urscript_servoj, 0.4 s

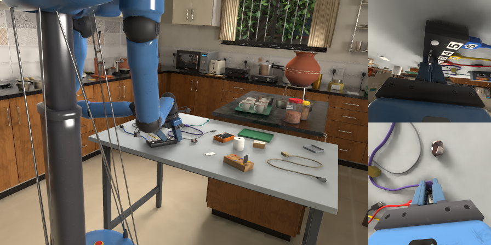R joints -36 11 89 -14 -87 -132, 492 21 27, 32 -7 -94, -21 -98 0, 19. L joints -40 -20 115 -21 -58 33, 403 38 40, 66 -14 -74, 21 98 0, 12. Torso joints 705. Base. Camera -474 -1009 556, 67 68 -30, 73 -68 6
servoj([-0.6365, 0.1932, 1.5479, -0.2499, -1.5213, -2.3087]) # right
rq_move(204) # right
servoj([-0.6898, -0.3482, 2.0031, -0.3749, -1.0154, 0.5749]) # left
rq_move(224) # left
set_torso([0.705])
set_base([0.000, 0.000, 0.0000])

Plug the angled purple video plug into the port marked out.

servoj([-0.6474, 0.1824, 1.5693, -0.2332, -1.5513, -2.3017]) # right
rq_move(254) # right
servoj([-0.6806, -0.3401, 1.9617, -0.3542, -1.0106, 0.5662]) # left
set_torso([0.704])
set_base([0.000, 0.000, 0.0002])
